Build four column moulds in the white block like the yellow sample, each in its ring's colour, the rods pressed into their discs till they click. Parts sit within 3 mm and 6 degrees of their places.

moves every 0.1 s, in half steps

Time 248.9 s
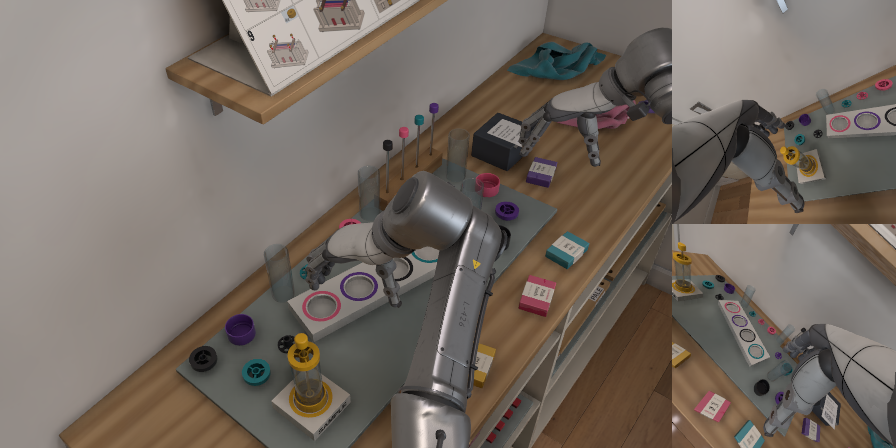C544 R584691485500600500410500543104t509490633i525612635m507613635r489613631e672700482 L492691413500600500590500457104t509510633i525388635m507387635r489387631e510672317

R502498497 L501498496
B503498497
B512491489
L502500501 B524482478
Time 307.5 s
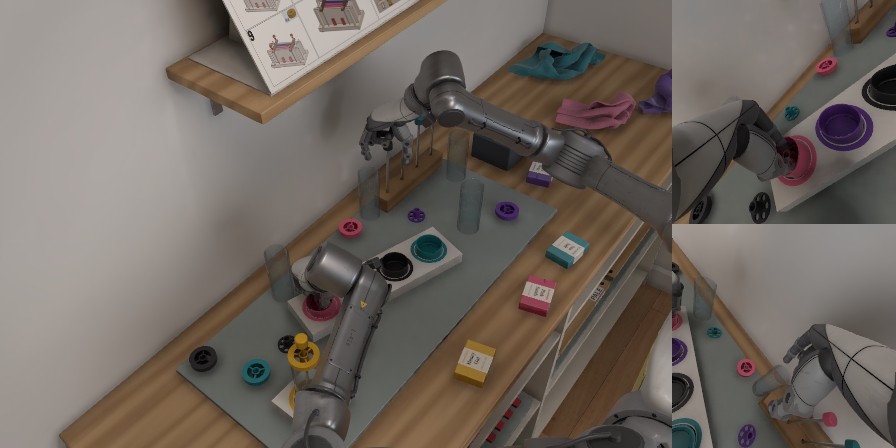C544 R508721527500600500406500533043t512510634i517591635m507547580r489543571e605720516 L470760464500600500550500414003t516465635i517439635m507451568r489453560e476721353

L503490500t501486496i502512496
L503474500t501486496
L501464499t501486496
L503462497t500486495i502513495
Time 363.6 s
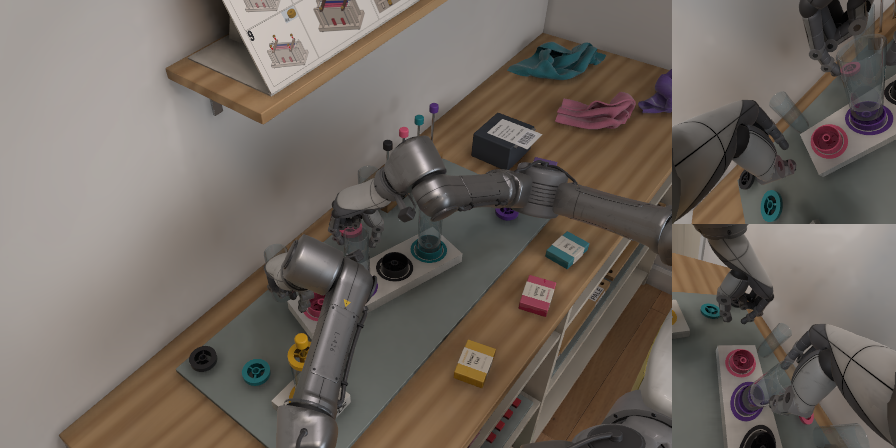C544 R489730475496600504402496519030t513516634i517576635m507549568r489547560e585727501 L462741448500600500556500417009t516467634i517432636m507453581r489456571e474709339

R503500500t497517497
R503504500t497517497
R503512500t497517497
R506518500t497517497
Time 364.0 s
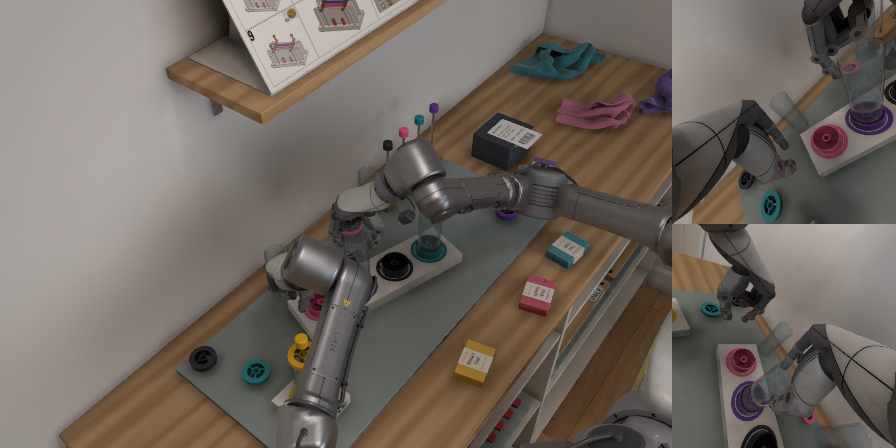C544 R489733475496600504402496519030t513516634i517576635m507549568r489547560e585728501 L462741448500600500556500417009t516467634i517432636m507453581r489456571e474709339

R506522500t497517497
R503522500t497517497
R503520500t497517497
R503514500t497517497
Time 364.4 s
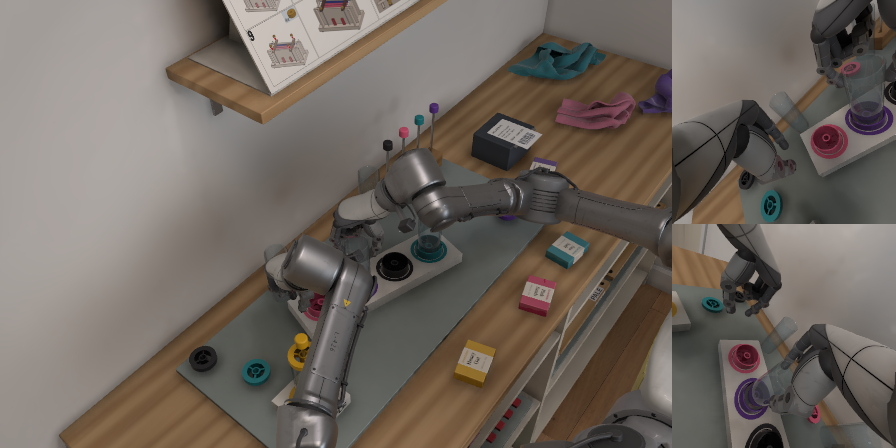C544 R490738475497600504402496519030t513516634i517576635m507549568r489547560e586731501 L462741448500600500556500417009t516467634i517432636m507453581r489456571e474709339

R503506500t497517497
Rt497517497
Rt497517497
R503498500t497517497
Rt497517497
Rt498510499i501491498
R504500499t500501500i500499500
R507500499t500499500i500501500
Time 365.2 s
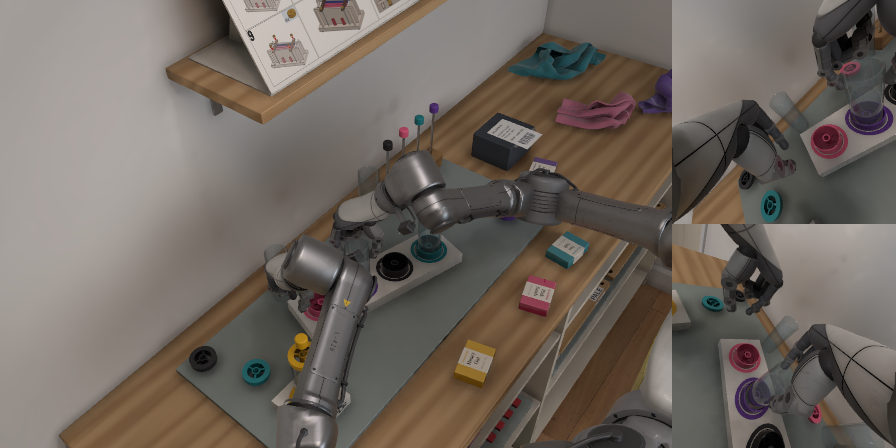C544 R489738475496600504402496519031t513516634i516577636m507549568r489547560e587732501 L462741448500600500556500417009t516467634i517432636m507453581r489456571e474709339

hold
R506494500t500499500i500501500
R504484499t500499500
R503472500t499495500i500504500
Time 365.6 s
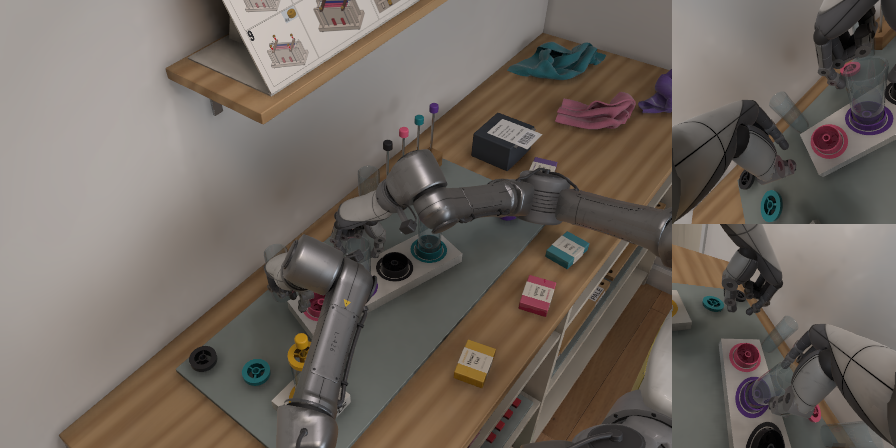C544 R490737475496600504402496519033t513514634i516579636m507549568r489547560e587731501 L462741448500600500556500417009t516467634i517432636m507453581r489456571e474709339

R503460500t499493500i500510500m500499505r500498505
R503456500t499495500i500510500m500499506
R503460500t500499500m500500506r500499506
R503470500t500502500m500500507r500499506
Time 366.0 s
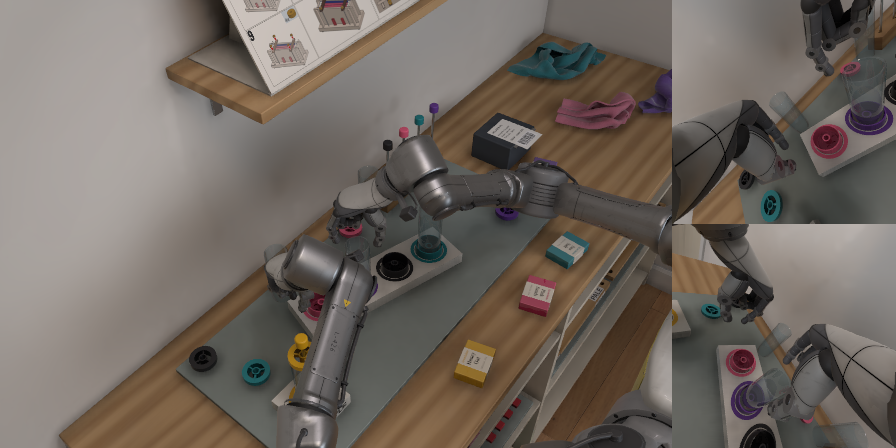C544 R490729475496600504402496519044t512509634i516589636m507548573r489545566e585726501 L462741448500600500556500417009t516467634i517432636m507453581r489456571e474709339

R503484500r500499505
Rt500502500m500499505
hold
Rr500500501
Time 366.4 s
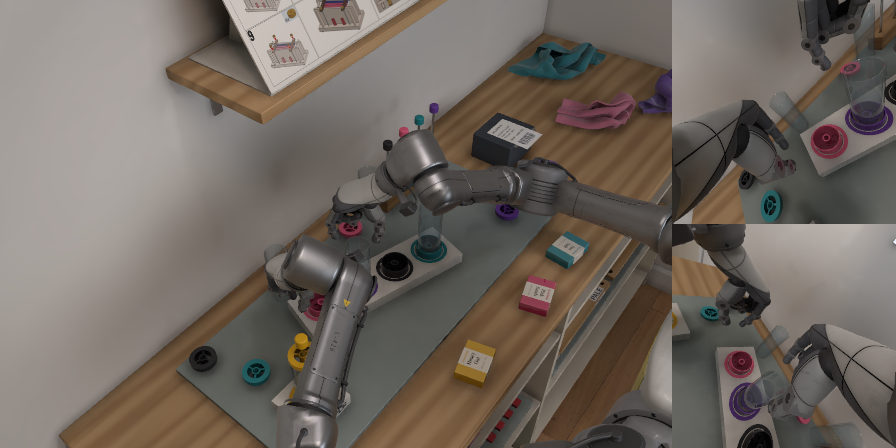C544 R490727475496600504402496519041t512511634i516590636m507547580r489544571e584725501 L462741448500600500556500417009t516467634i517432636m507453581r489456571e474709339

R507496502500502500500t500501500i500498500
R511488503500506500500t501503500i500496500
R517480509499510501500i500496500
R528480515497514500500t501503500i500495500
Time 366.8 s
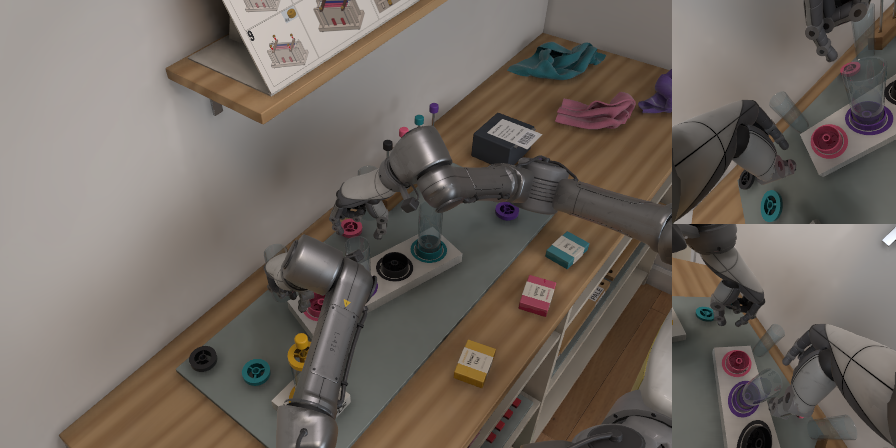C544 R492725476496600504403496525037t513514634i516586636m507547580r489544571e585724502 L462741448500600500556500417009t516467634i517432636m507453581r489456571e474709339

R538484522499516499500t501503501i500495500
R545488526499520499500i500495500
R548500526499522499500t500502500i500494500e532488528
R546518525499522499500t500502500i500494500e543492533
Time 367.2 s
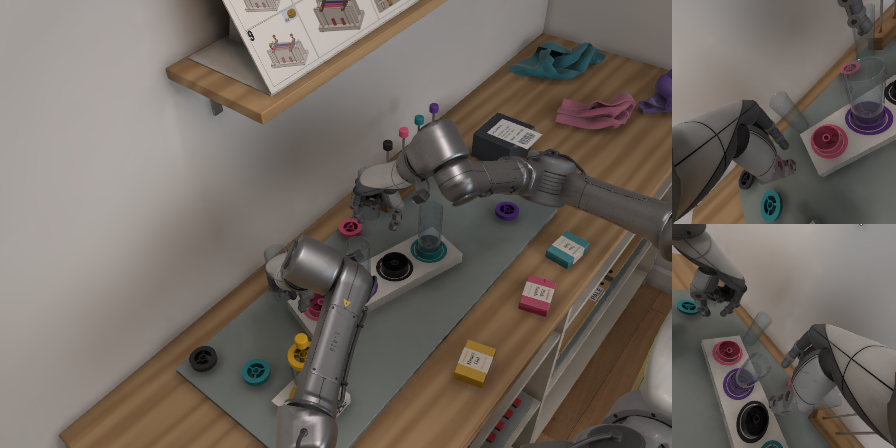C544 R501724482497600503408496539030t513517634i516579636m507547580r489544571e590723506 L462741448500600500556500417009t516467634i517432636m507453581r489456571e474709339

R539534523499524499500t501503500i500494500e543494531
R527546516496524498500t501504500i500494500e534504521
R518552510496522498500t501505500i500494500
R514558506497522497500t501505500i500494500
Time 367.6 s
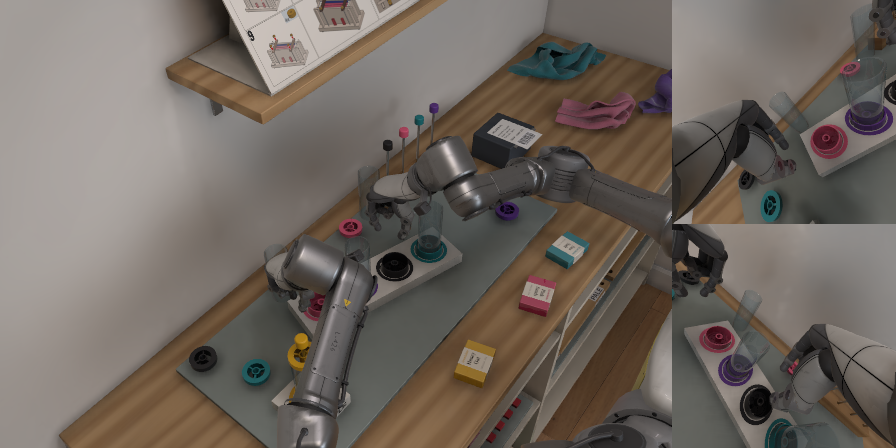C544 R506735485499600501416498555022t514521634i516572636m507547580r489544571e597724511 L462741448500600500556500417009t516467634i517432636m507453581r489456571e474709339

R508558503499524499500t501505500i500494500e506532494
R506554500499522499500t501505500i500493500e504512499
R506550500499518499500t501505500i501493500e507508502
R504544502500512500500t501505500i501493500e504512499
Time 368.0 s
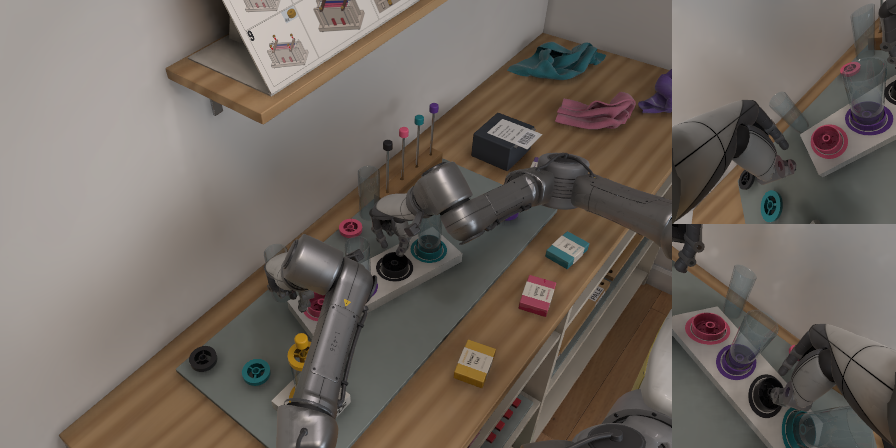C544 R507747485500600500425500567012t515527634i517564636m507547580r489544571e598729510 L462741448500600500556500417009t516467634i517432636m507453581r489456571e474709339

R503538500500506500500t501505500i501493500
R501530499t501505500i501493500
R501524499t501505500i501494499
R503518500t501505500
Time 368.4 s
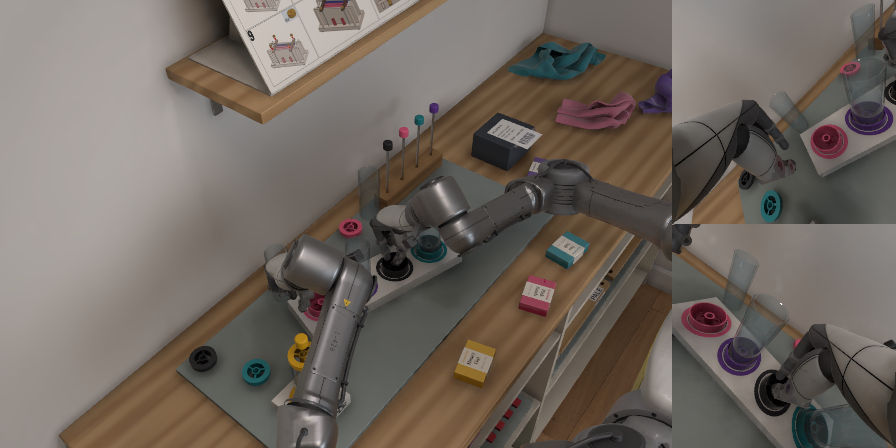C544 R507753485500600500426500568001t516533634i519554635m507547580r489544571e599732510 L462741448500600500556500417009t516467634i517432636m507453581r489456571e474709339

R503512500t501505500
R503506500t501505500
R503502500t501505500
Rt501506500
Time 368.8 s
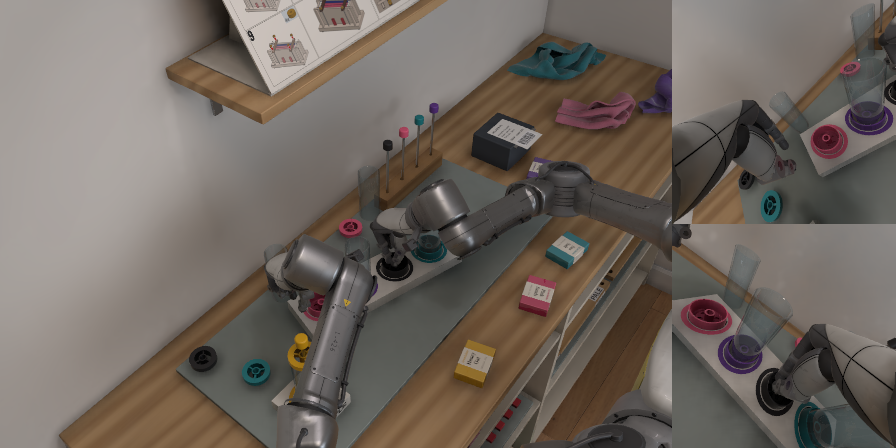C544 R507755485500600500426500568000t516538635i519552635m507547580r489544571e600734510 L462741448500600500556500417009t516467634i517432636m507453581r489456571e474709339

Rt501506500i499503501
Rt501507500
Rt501503499i499500500
Rt501505498i501495499m500500498r500500498
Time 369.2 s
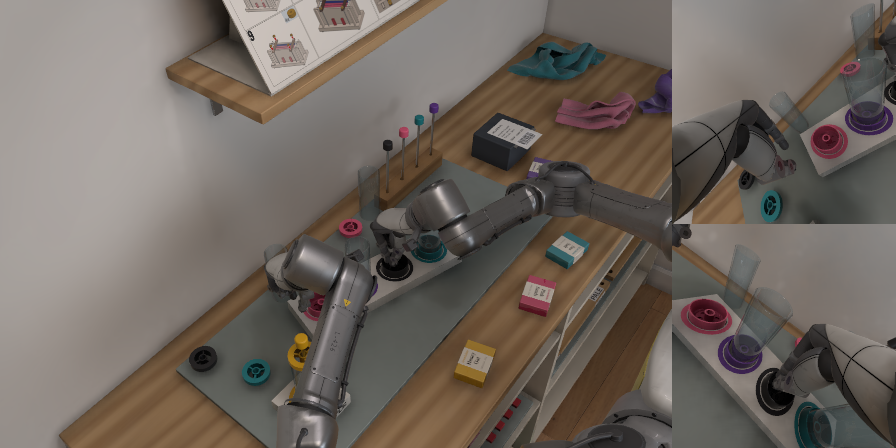C544 R507755485500600500426500568000t517542635i518555636m507547580r489544571e600734510 L462741448500600500556500417009t516467634i517432636m507453581r489456571e474709339

Ri501495499m500500497r500500497
Rm500500497r500500497
R501506501m500500497r500500497
R501514504t500503499i500498499m500500497r500501498
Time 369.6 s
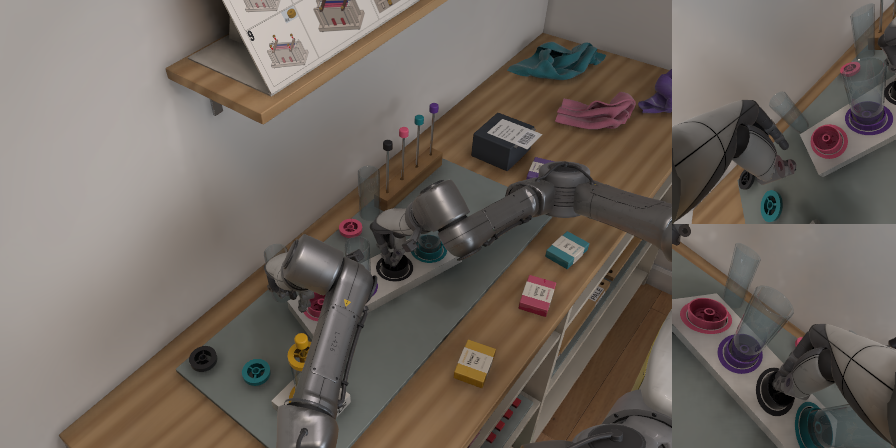C544 R507756486500600500426500568000t517541635i519553635m507547576r489544567e600734510 L462741448500600500556500417009t516467634i517432636m507453581r489456571e474709339

R501518504m500500499r500500499
R503518503t501503499i500499500m500500501r500500501
R504514502i500501500r500500502
R506508503m500500502
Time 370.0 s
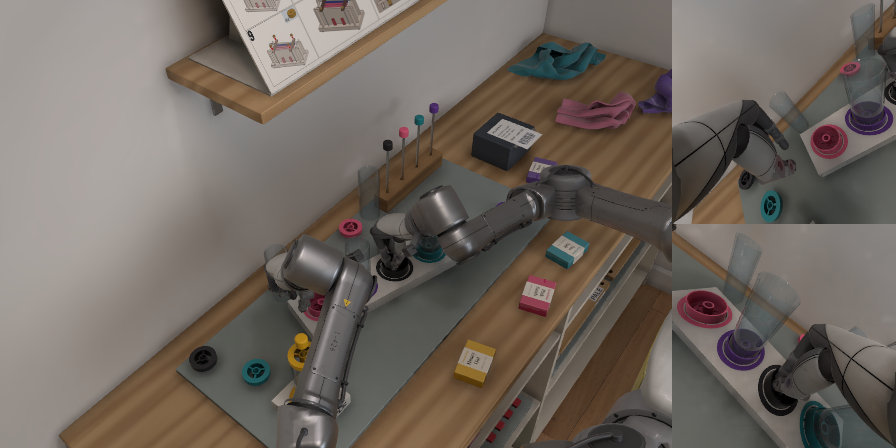C544 R507760486500600500426500568000t517540635i518553635m507547576r489544568e601736509 L462741448500600500556500417009t516467634i517432636m507453581r489456571e474709339

R507502504r500500501
R510500504t501505498i501495498m499500500r500500499
Rt501504499i500501500m500500498
Rt502509497i502493497
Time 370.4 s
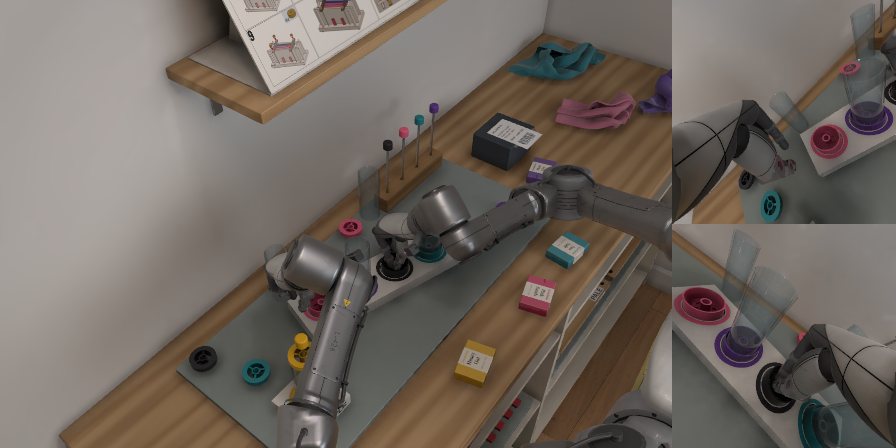C544 R508760487500600500426500568000t517539635i519551634m507547576r489544568e603737510 L462741448500600500556500417009t516467634i517432636m507453581r489456571e474709339

R501492499m500500497r500500497
R500482497i501494497m500500497
R494470500i499498499m500500497r500500497
R491462508t501512497i499497499m500500497r500501498
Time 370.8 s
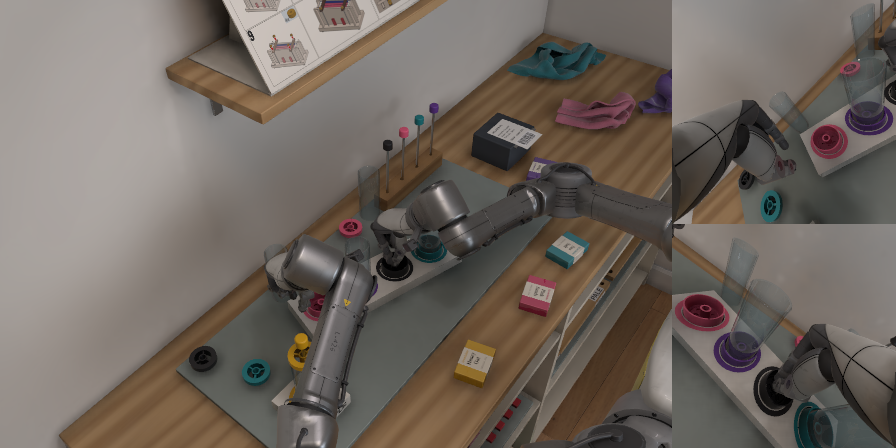C544 R507756487500600500426500568000t517539635i519550634m507547573r489544564e601735510 L462741448500600500556500417009t516467634i517432636m507453581r489456571e474709339

R483458519t501513496i500495498m500501497r500501498
R477460528t501514496i501493497r500501498e484464504
R483472522t502513496i502491496m500501498
Rt502516495i503487495r499501498
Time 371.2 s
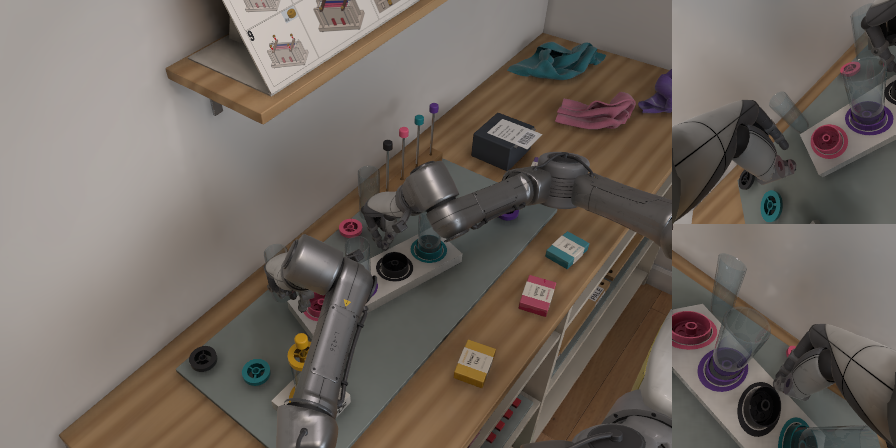C544 R503749492500600500426500568000t517542634i519553635m507548569r489546562e599728511 L462741448500600500556500417009t516467634i517432636m507453581r489456571e474709339

Rt503514495i502488495m500501498
Rt501504499i499497499m500501497r500501497
Rt500500499i496501500m500500501r500500501
Ri499502500m500499505r500499504
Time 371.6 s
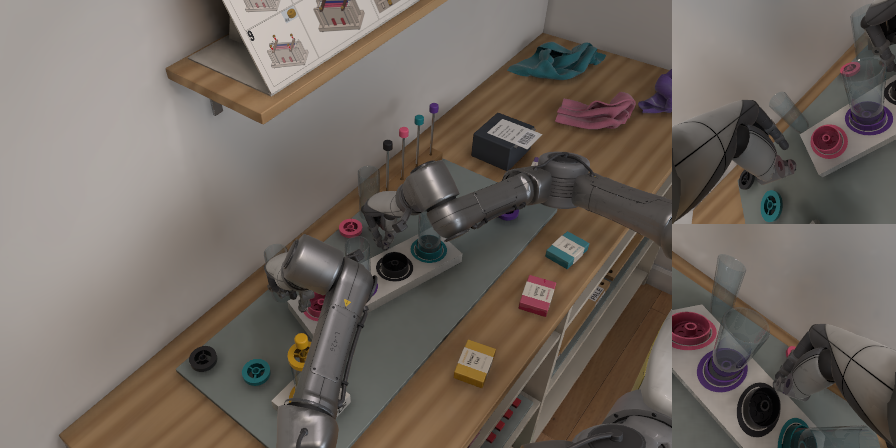C544 R503749492500600500426500568000t517540634i519553635m507549568r489546561e599728511 L462741448500600500556500417009t516467634i517432636m507453581r489456571e474709339

Rt501503499m500498507r500498506
R503498500t501504499i501499500
R503494509500498500500t499498500i499508502m500500503r500499503
R501488518500496500500t497483500i498526503m500500504r500499504
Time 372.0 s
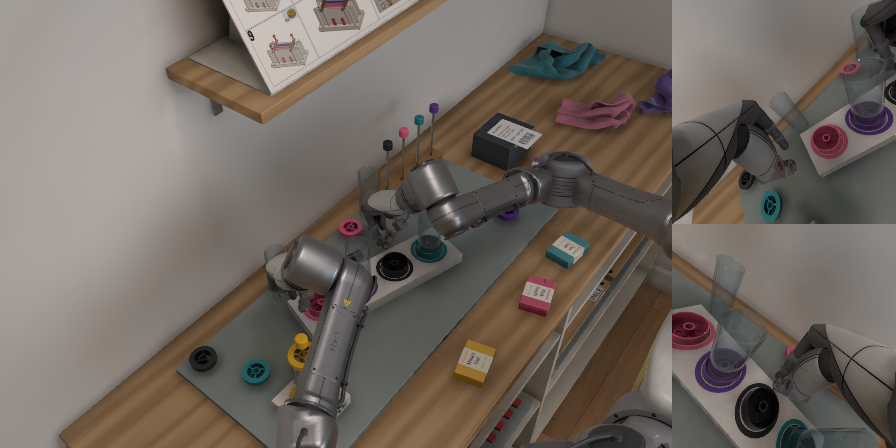C544 R503749493500600500426500567000t517539634i519556636m507547575r489544567e599728511 L462741448500600500556500417009t516467634i517432636m507453581r489456571e474709339

R499482528500494500500t495472500i497537501m500500505r500499505
R499480534500492500500t496474499i498531498m500500505
R498476541500488500500t498485499i499517498m500500502
R498472549499486501500m500500501
